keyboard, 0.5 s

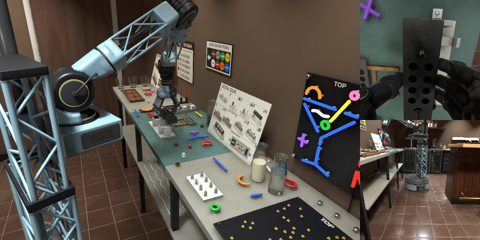R -78 545 1459, 0 100 1, -92 0 -38, 48, tips 0 -37 175, 30 34 178, 0 34 178, -30 34 178. Base. Camera 1554, 0 37 93, 100 0 0

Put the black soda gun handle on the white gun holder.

> a30 f5 s7 x15
